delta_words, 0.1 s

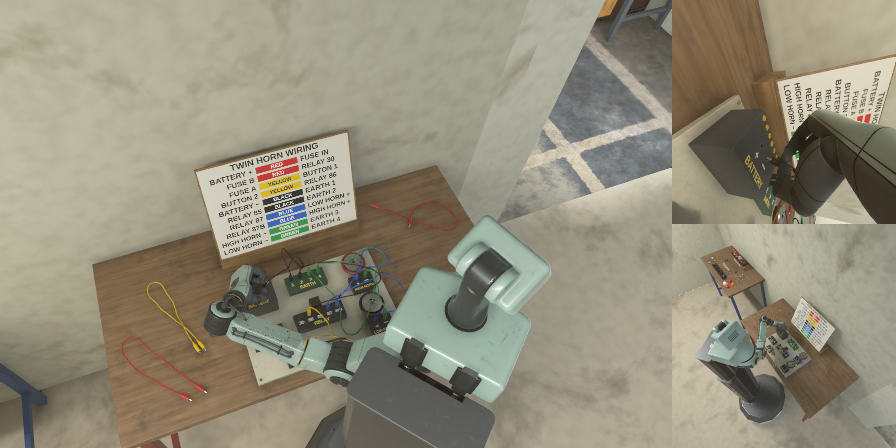R -170 1469 757, 64 70 30, -36 -6 93, 0, tips 22 43 128, 25 66 131, 9 54 76, -13 52 67. Base. Camera 1574, 2 83 56, 100 -3 0

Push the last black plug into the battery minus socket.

R left 5 up 1 near 3 tipaway 1 tipright 3 open 1t501508497i502492496m500500499r500500500 B500500500
